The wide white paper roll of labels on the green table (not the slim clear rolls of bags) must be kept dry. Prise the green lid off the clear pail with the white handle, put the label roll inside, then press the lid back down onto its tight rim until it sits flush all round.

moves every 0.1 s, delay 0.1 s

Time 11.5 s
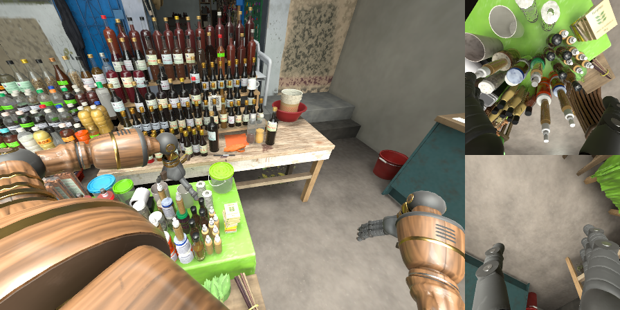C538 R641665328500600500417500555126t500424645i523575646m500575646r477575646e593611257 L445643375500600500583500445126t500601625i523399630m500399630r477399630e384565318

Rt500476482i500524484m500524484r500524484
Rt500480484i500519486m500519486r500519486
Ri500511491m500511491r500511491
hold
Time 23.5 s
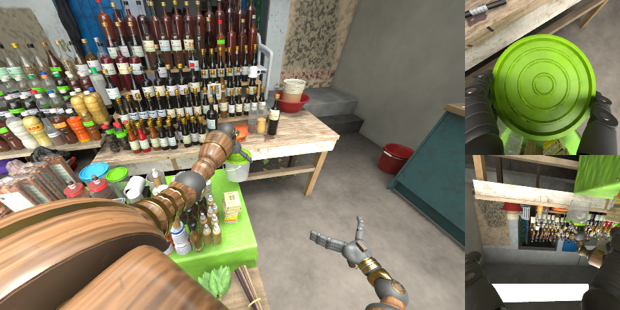C538 R602662346474505596405518473126t500397625i523601629m500601629r477601629e571642220 L512653439523591534588496452126t500586638i523419642m500418641r477424644e471604338

R501500500 L546494473500512498500
L545495471501512497500i500519507r500504502
L543494470501512496500
L541494469501511496500
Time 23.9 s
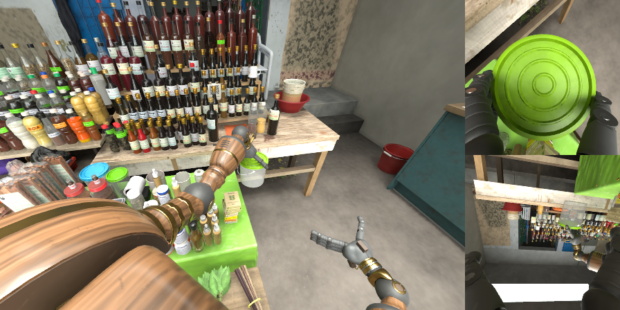C538 R603662346474505596405518474126t500397625i523601629m500601629r477601629e570642220 L532651427532590530577494436126t500586638i523419642m500418641r477423644e478610331

L541493469502511496500
L541494468502511496500
L540493468502511496500
L539493467502511496500t500479509i500520507
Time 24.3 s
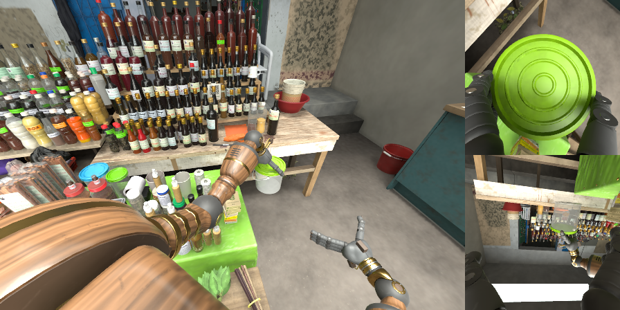C538 R602662346474505596405518474126t500397625i523601629m500601629r477601629e570642220 L550648413542587527565492424126t500586638i523419642m500418641r477423644e485616324

L539493467502511496500
L539493466502510496500
L539492466503510495500
L539492465503510495500
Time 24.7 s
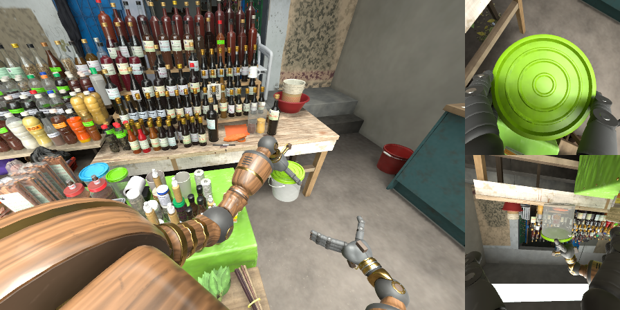C538 R602662346474505596405518473126t500397625i523601629m500601629r477601629e570642220 L568645398551583522552492415126t500586638i523419643m500418641r477423644e493619315

L537491465503510495500
L531492471502509496500
R500500501 L523495479501506497500i500520507m500515506r500503501
R500500501 L512497489501503498500
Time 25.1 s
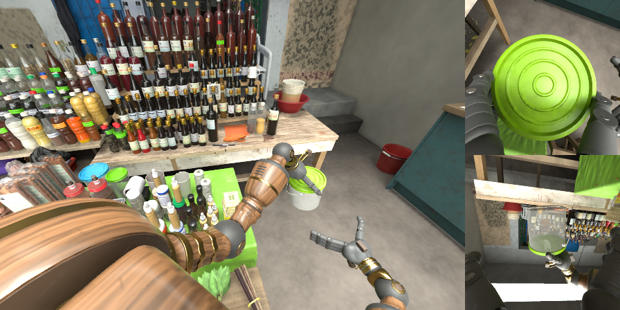C537 R602662347474505596405518473126t500397625i523601629m500601629r477601629e570642221 L583642385558579518539492408126t500586638i523419643m500418642r477424644e500620308

L503499496
hold
hold
L500499500
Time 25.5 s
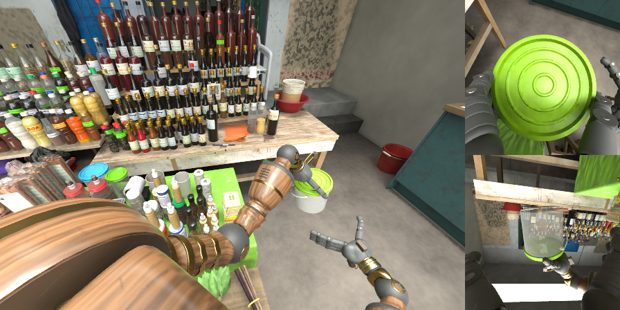C538 R602662347474505596405518473126t500397625i523601629m500601629r477601629e571642221 L585642383560578518537492407126t500586638i523419643m500418642r477424644e501621307

L501499499
R498501506499500500500t500502502i500499501m500499501r500499501 Li500521507r500502501
R495502518t500507506i500496503m500496503r500496503
R492503531499500501500t500505505i500494504m500494504r500494504
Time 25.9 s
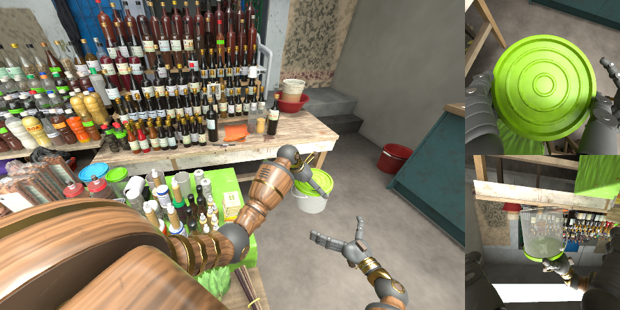C537 R602662349474506596405518473126t500398626i523601629m500601629r477601629e570641224 L585642383560578517537492407126t500586638i523419643m500418642r477424644e501621307

R489504539498500501500t500505504
R488503542t500505504i500495502m500495502r500495502
R488503541t500505504i500495502m500495502r500495502 L499499500
R489502537t500504504i500495503m500495503r500495503
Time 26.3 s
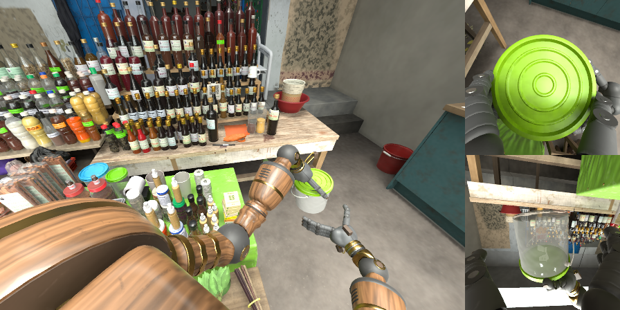C538 R597664365474507596405517473126t500404631i523594634m500594634r477594634e572634241 L585642383560578517537492407126t500586638i523419643m500418642r477423644e501621307

R491502530t500504503i500494504m500494504r500494504
R494501522t500505504i500495504m500495504r500495504
R496500516t500502502i500499500m500499500r500499500 Li500522508r500502501
R499500509t500511506i500496502m500496502r500496502
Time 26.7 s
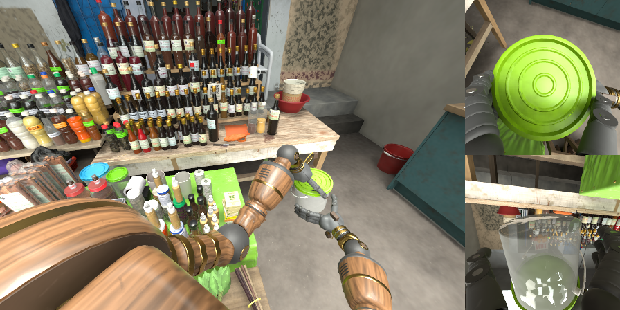C538 R594665378474507596405517473126t500409635i523588638m500588638r477588638e575625253 L585642383560578517537492407126t500586638i523419643m500418642r477423644e501621307

Rt500503502i500498501m500498501r500498501
R500500500t500512506i500495503m500495503r500495503
Rt500522509i500489505m500489505r500489505
Rt500503502i500496503m500496503r500496503
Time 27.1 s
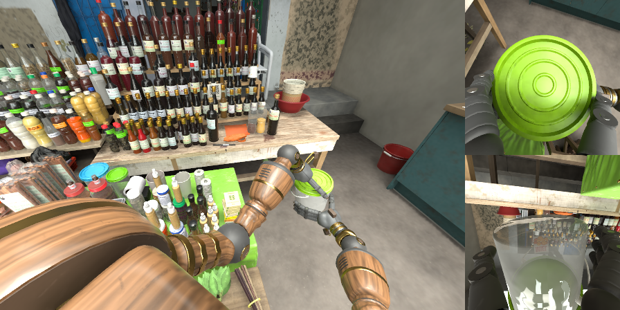C538 R593665379474507596405517473126t500417640i523584639m500584639r477584639e575623254 L585642383560578517537492407126t500587638i523419643m500418642r477423644e501620307

Rt500503503i500494505m500494505r500494505
R499500500t500488494i500495504m500495504r500495504 L498499500
Rt500491495i500492504m500492504r500492504
Ri500490503m500490503r500490503 L499499500
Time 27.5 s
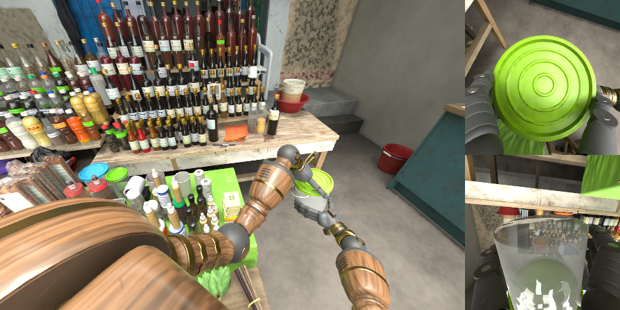C538 R593665379474507596405517473126t500419641i523577645m500577645r477577645e575623254 L585642383560578517537492407126t500587638i523419643m500418642r477423644e500621307

Rt500496498i500489501m500489501r500490501
R500499500i500487501m500487501r500498501
Ri500488500m500501500
Rt500509505i500499501m500498501r500496501 Li500523507r500501500
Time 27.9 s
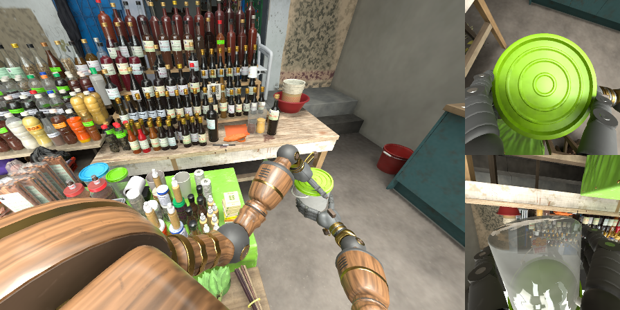C538 R593665379474507596405517473126t500413638i523563647m500565646r477570646e575623254 L585642383560578517537492407126t500587638i523419643m500419642r477424644e500620307

Rt500524510i500493502m500490502r500485502
Rt500539512i500483503m500479503r500477503
Rt500545511i500474503m500474503r500474504
R499499500t500544510r500474504
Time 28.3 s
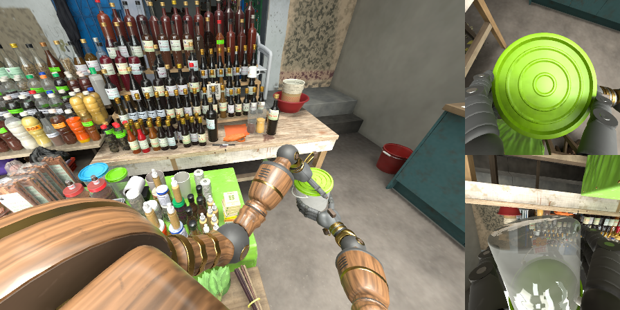C537 R593665380474507596405517473126t500419641i523563647m500565647r477567647e575624254 L585642383560578518537492408126t500587638i523420643m500419642r477424644e501621307

R499500501t500549510i500470500m500470501r500469502 L499500501
hold
Rt500548510
hold
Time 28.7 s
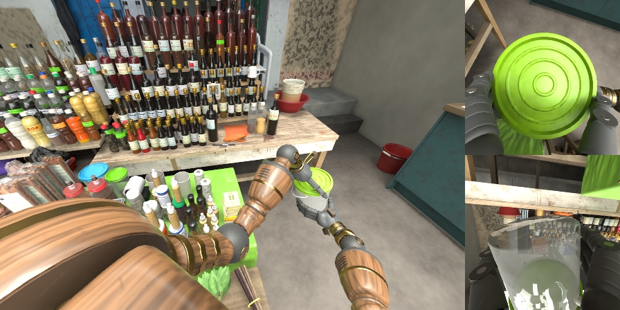C538 R593665380474507596405517473126t500418641i523562647m500564647r477566646e575623254 L585642383560578518538492408126t500587638i523420643m500419642r477424644e500621307

hold
Li500524508r500499500
R501498498
L501499498
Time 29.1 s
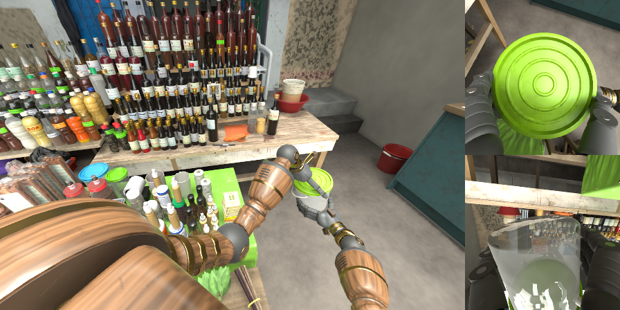C538 R593665379474507596405517473126t500418641i523562647m500564647r477566646e575624253 L585642383560578518538492408126t500587638i523420643m500419642r477423644e500621307

Lt500479509i500523508m500513506r500510504
hold
Rt500547510i500471501
L499500499t500484507i500518506m500510504r500504501
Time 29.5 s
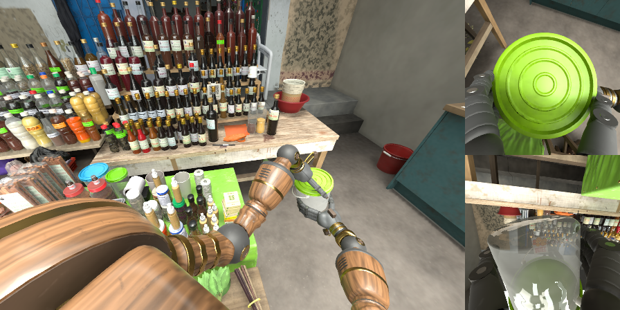C538 R593665379474507596405517473126t500418641i523562647m500564647r477566646e575624253 L585642383560578518538492408126t500587638i523420643m500419642r477426645e500621307

Lt500495502i500506502m500503501r500501500
R501499499 Lt500501499i500499499m500499499r500498499
Lt500502499i500497499m500497499r500497500
R501499500 Lt500503498i500497498m500497498r500496499
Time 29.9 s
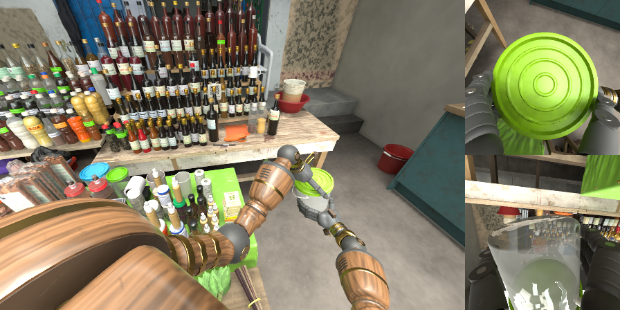C538 R594665379474507596405517473126t500418641i523562647m500564647r477566646e575624253 L585642383560578518537492408126t500589636i523418642m500417641r477424645e501620307

Rt500546510r500470502 Lt500504497i500496497m500496497r500496499
Lt500509493i500490493m500492494r500484490
Lt500506495r500484489
Lt500502498i500494495r500488491
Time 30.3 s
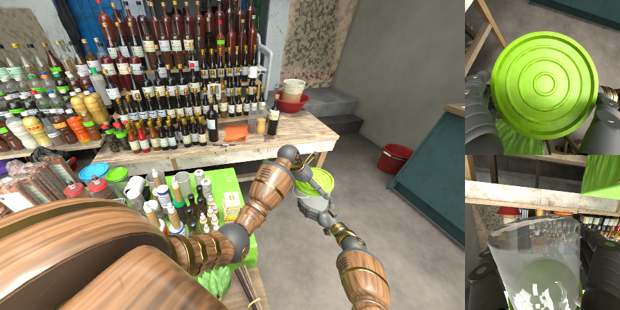C538 R594665379474507596405517473126t500418641i523561647m500564647r477566646e575624253 L586642383560578517537492407126t500595631i523410636m500410636r477411638e501620307

L498499500t500499501r500496496
Rt500545511 L498498500t500501500i500496498m500496498r500496498
L497493499m500496498
L493487500500501499500t500502498i500496498m500496497r500496498
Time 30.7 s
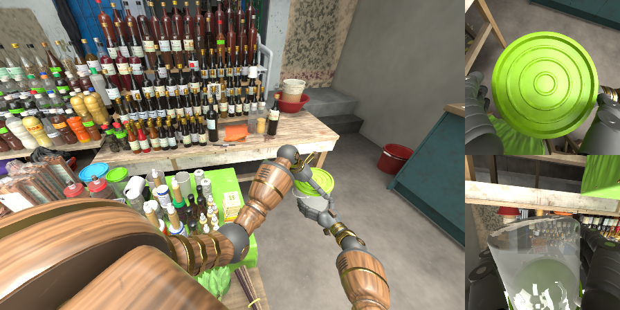C538 R593665379474507596405517473126t500417641i523561647m500563647r477566646e575624253 L585641383560578517537492407126t500596631i523405633m500405634r477405633e500621307

R499499499 L483487503500503493500t500502498
R499498500500500501500 L472491507501505486500
R498495502501499503500t500544511 L460503516505505481500t500501499
R497492502502499505500 L454513524510503479500
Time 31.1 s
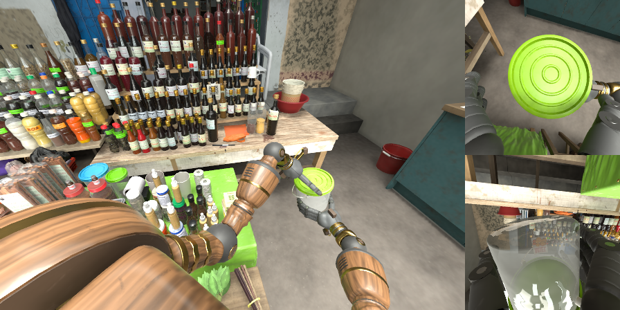C538 R593664379473506596405515472126t500417641i523561647m500563647r477565646e575624253 L574638387574566516530490405126t500598629i523403632m500405633r477403632e486627310

R498491500503500505500 L457518528513498479500
R499492499503500505500 L466518529513494480500
R500495499 L484514523509493486500
R500498499 L501508516505494492500
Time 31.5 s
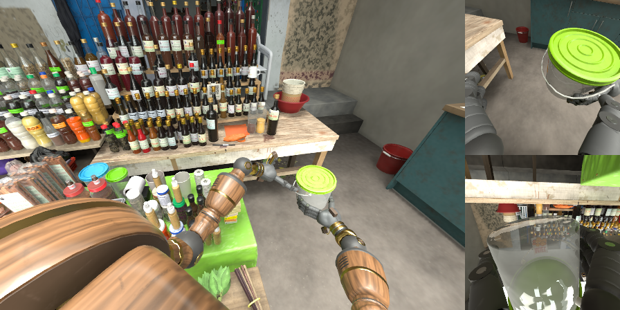C538 R593661379473501596404509473126t500417641i523561647m500563647r477565646e576624253 L561644398587540530533497406126t500598629i523403632m500405633r477403632e467634308

L512502509
R501499499 L514498504
Rt500543511m500471502r500470503 L509494502
L503491501
